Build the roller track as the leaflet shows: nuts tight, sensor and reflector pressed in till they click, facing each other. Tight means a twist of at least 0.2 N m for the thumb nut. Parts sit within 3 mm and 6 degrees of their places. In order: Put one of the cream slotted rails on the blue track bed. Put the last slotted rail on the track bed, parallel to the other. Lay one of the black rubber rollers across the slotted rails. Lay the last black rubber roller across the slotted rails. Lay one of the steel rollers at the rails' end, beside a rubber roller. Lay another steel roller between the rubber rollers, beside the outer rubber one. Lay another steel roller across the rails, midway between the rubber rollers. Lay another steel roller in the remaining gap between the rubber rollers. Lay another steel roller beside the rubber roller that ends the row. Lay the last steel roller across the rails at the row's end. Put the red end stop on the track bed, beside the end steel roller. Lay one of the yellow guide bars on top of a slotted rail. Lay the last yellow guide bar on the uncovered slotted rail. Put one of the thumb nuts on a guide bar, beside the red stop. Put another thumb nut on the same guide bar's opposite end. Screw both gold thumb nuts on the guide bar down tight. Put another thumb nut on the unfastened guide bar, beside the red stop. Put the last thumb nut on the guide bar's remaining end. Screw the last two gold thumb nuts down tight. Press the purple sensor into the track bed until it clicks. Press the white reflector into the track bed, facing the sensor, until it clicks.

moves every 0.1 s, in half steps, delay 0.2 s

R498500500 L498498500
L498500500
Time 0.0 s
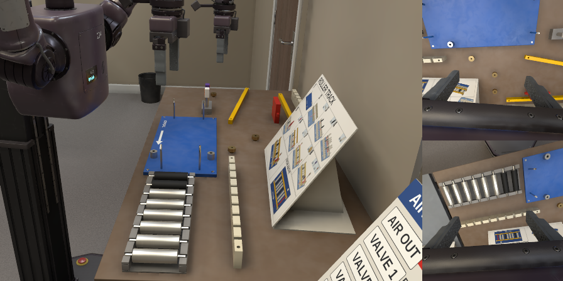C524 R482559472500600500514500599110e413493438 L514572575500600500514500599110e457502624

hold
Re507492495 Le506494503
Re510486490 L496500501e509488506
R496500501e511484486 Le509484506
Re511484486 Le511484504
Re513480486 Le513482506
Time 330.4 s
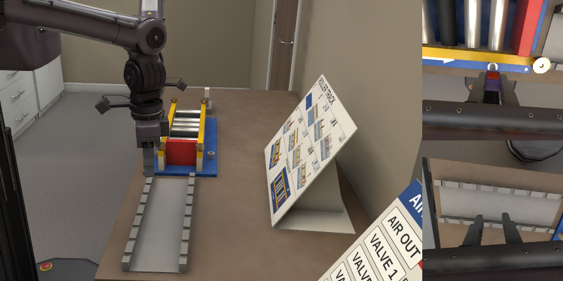C524 R473607451500600500481500598031e419513409 L464622533500600500499500400023e457518597

L498494502
L498492502
hold
hold
hold
L498496502
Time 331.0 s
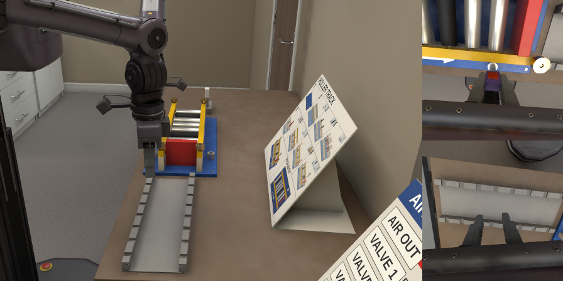C524 R473607451500600500481500598031e418513409 L464622533500600500499500400023e457517598

L498498502500500500513
hold
L500500502
hold
hold
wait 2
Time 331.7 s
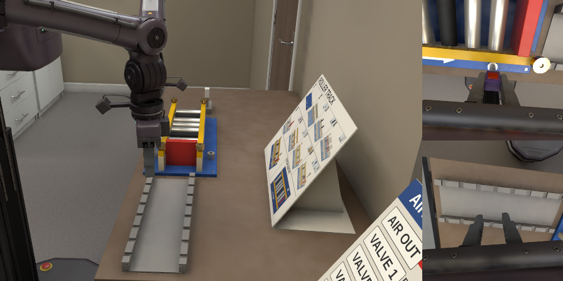C524 R473607451500600500481500598031e418513409 L464621533500600500499500400036e457517598

L496498501
hold
hold
hold
L500476502
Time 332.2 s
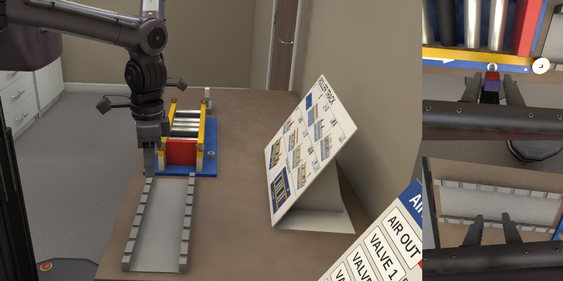C524 R473607451500600500481500598031e418513409 L464622533500600500499500400036e457517598

L501450506
L507438530
L515442554500500500504
L524464578500502500500e478470563
L530490593e474480566
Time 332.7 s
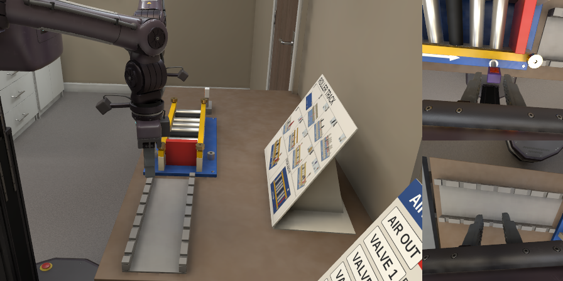C524 R473607451500600500481500598031e418513409 L466611537500600500499500400036e454511605

L533502598
L533504596
L533502596
L531504597500502500500
L531502597
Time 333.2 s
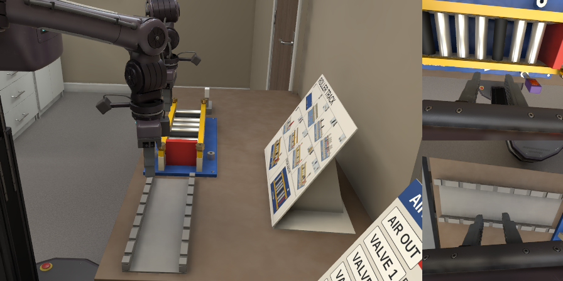C524 R473607451500600500481500598031e418513409 L475609562500600500498500400040e446508624

L533502598e470498539
L533504598e474496532
L531504595
L531502597
L533502598502502500500
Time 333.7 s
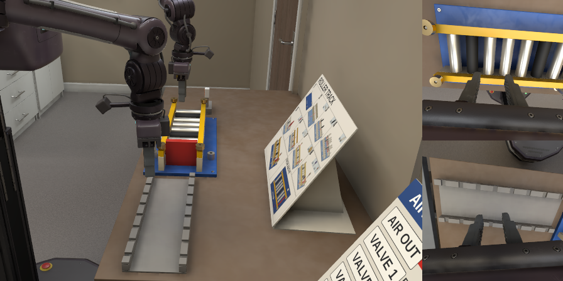C524 R473607451500600500481500598031e418513409 L485610588500600500497500400040e437508636

L531502595e487520518
L531502595e489518514
L531504595500500498500e495512507
L533502596500502498500e502520502
L531502595
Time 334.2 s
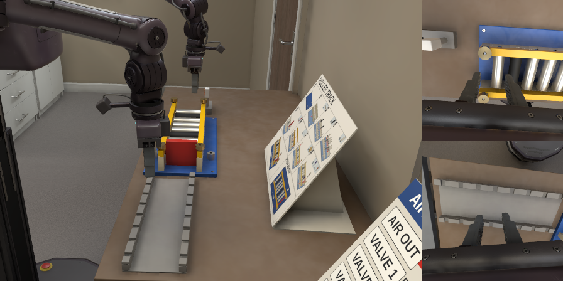C524 R473607451500600500481500598031e418513409 L494611615500600500496500400040e432511642

L529502589
L526502570
L517500550
L506498525
hold
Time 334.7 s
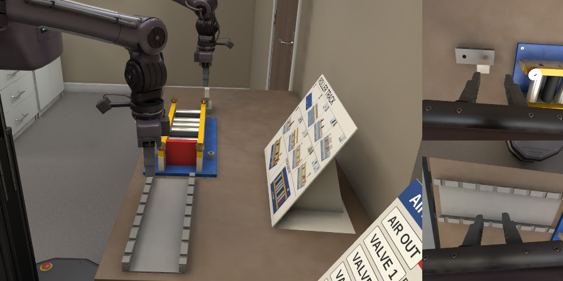C524 R473607452500600500481500598031e418513409 L503612638500600500496500400040e433514641

hold
hold
L498498500
hold
L498508498
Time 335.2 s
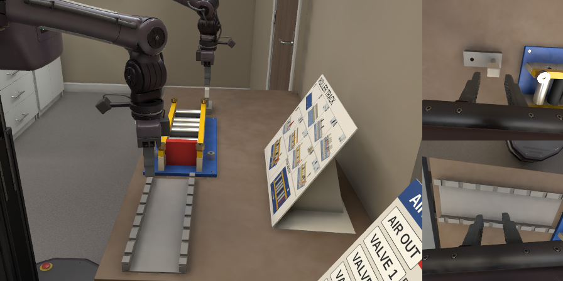C524 R473607451500600500481500598031e418513409 L503612640500600500496500400040e433514641

L496522497500496500500
L496532497500494500500e512528492
L496534499e509532494
Re507494505 L496534501500498500500
L498530500
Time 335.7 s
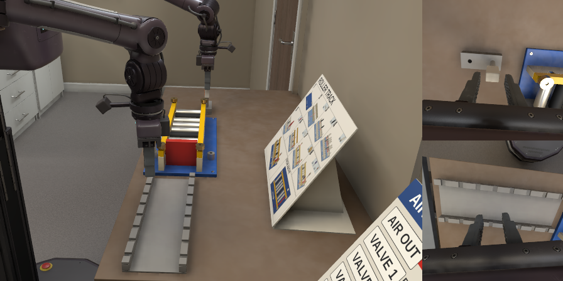C524 R473607451500600500481500598031e418513409 L503619640500600500498500400040e435519640

L498520498
hold
hold
L496498499500500500460
hold
hold
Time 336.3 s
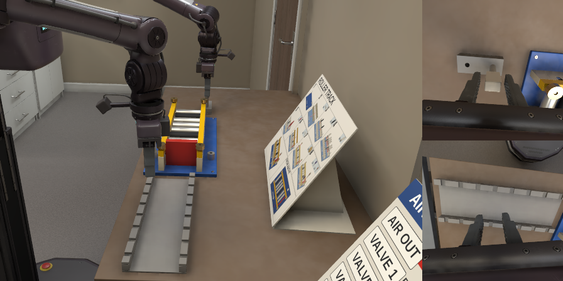C524 R473607451500600500481500598031e418512409 L503624640500600500499500400040e436521639

hold
hold
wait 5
L496498497
hold
hold
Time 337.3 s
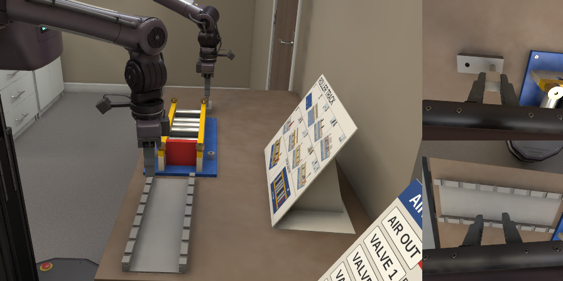C524 R473607452500600500481500598031e418512409 L503624640500600500499500400023e436521639

L496496499
hold
L498494500
L498470500
L497442495
L498420479
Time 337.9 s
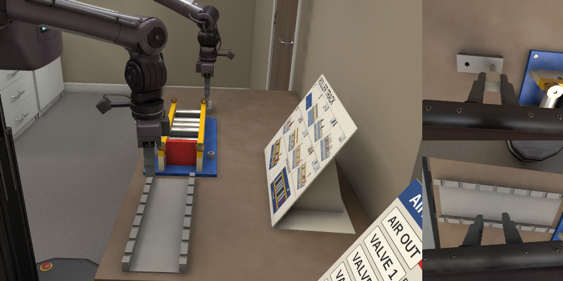C524 R473607452500600500481500598031e418512409 L503621639500600500499500400023e435520640

L499412459
L500420433
L502438413
L502462401
L503482393e531480463
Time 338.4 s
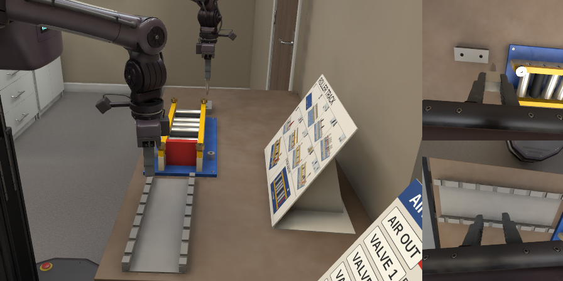C524 R473607452500600500481500598031e418512409 L504601626500600500499500400023e434511640

L501494392e537482456
L501496392e539492452
L502502391e540498448
L501506392
L503504393
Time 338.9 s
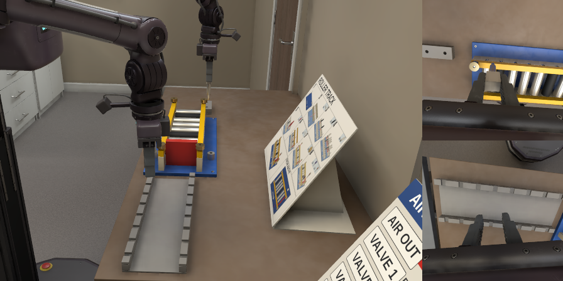C524 R473607451500600500481500598031e418512409 L505599596500600500499500400023e442508629

L504504391e540496428
R498498502 L501506392e537492421
L501504392e532502423
L501504392e531514418
L503504395e526512413
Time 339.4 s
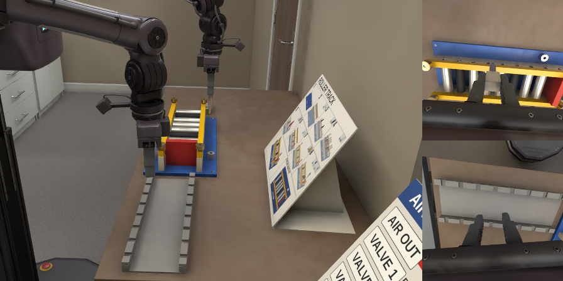C524 R473607451500600500481500598031e418512409 L506601565499600500499500400023e452507611

L503506395
L502510399
L500530413
L498550433
L498556465
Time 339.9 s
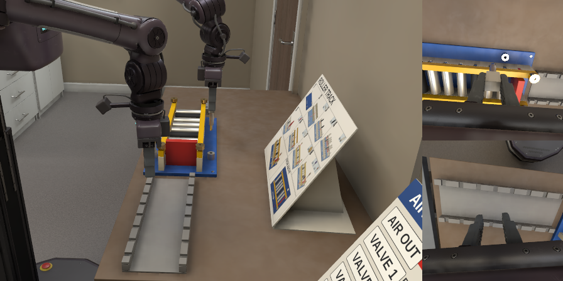C524 R473607451500600500481500598031e418512409 L507605537499600501499501400023e457512587

L499550492
L499530504
hold
L495498503
hold
